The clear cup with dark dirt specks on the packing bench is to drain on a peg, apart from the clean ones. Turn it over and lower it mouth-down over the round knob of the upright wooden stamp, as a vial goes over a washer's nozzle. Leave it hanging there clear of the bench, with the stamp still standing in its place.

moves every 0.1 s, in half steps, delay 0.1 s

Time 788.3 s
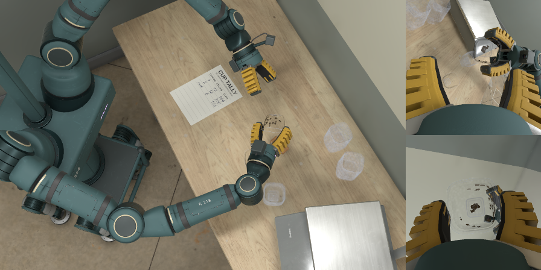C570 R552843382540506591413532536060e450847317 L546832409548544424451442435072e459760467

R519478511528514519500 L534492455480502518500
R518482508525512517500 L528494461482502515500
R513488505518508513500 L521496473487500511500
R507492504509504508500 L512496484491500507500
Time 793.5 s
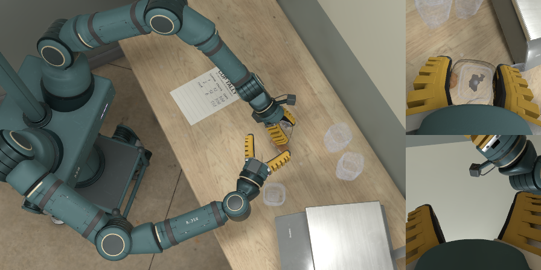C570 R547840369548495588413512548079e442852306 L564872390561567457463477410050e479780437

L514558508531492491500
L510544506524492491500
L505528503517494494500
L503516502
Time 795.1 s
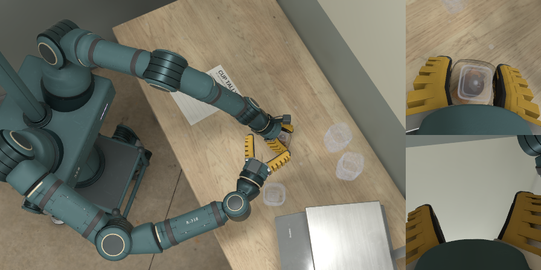C570 R547840368548495588413512548079e442852306 L567895392568569477468500405050e478797404

L500512500
L500508500
hold
hold
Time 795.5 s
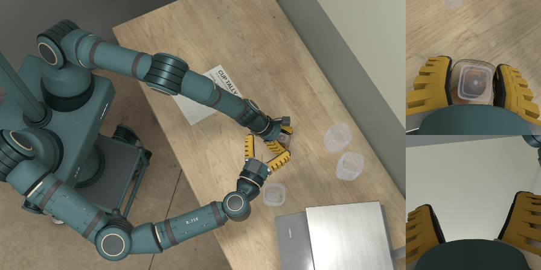C570 R547840368548495588413512548079e442852306 L567898392568569477468500405050e479799403

hold
L500498500502502501528
hold
L500500500500500500500
hold
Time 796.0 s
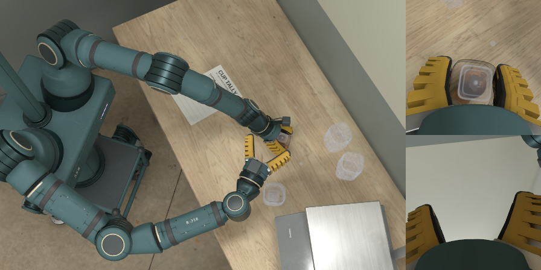C570 R547840368548495588413512548079e442852306 L567897392568570477468501405050e479799404

hold
hold
L497496501
L493492503
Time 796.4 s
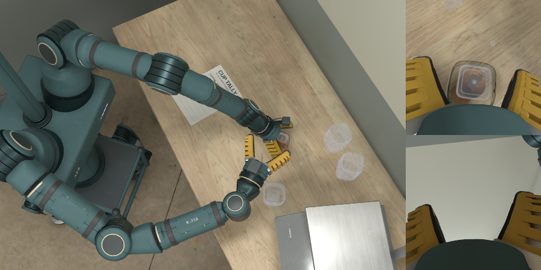C570 R547840368548495588413512548079e442852306 L567898392568570477468501405078e479799403

L484482507
L473472510
L465454512
L458436512
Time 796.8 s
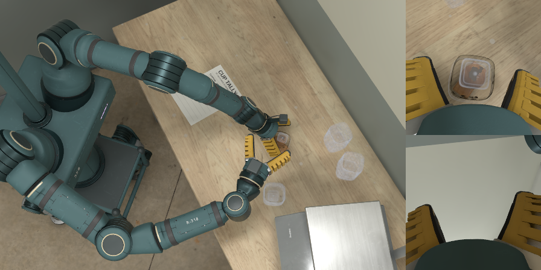C570 R547840368548495588413512548079e442852306 L564894393568570477468500405078e477795403

L458428512
L465428512
L474444508
L484462507
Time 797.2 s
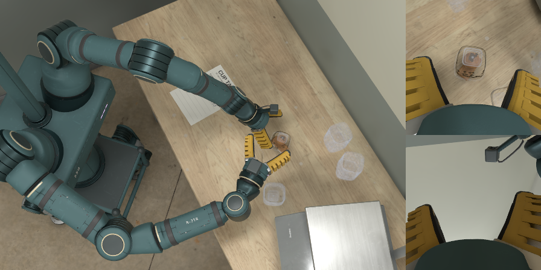C570 R547840368548495588413512548079e442852306 L555880396568569477468501405078e470780404

L491478504
hold
hold
hold
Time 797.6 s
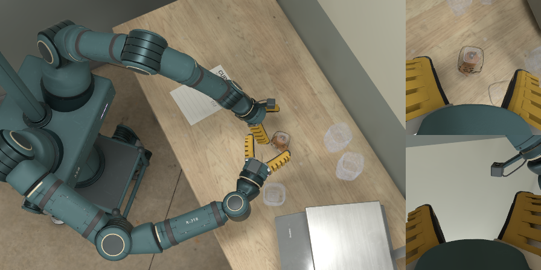C570 R547840368548495588413512548079e442852306 L553875397568570477468501405078e467775406

hold
hold
hold
hold
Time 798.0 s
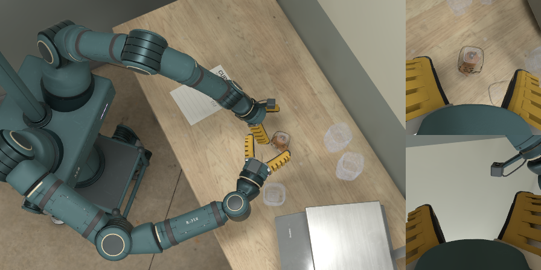C570 R547840368548495588413512548079e442852306 L553875397568570477468501405078e467775406

hold
hold
hold
hold
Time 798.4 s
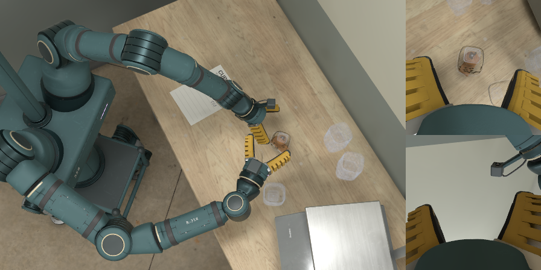C570 R547840368548495588413512548079e442852306 L553875397568570477468501405078e467775406

done
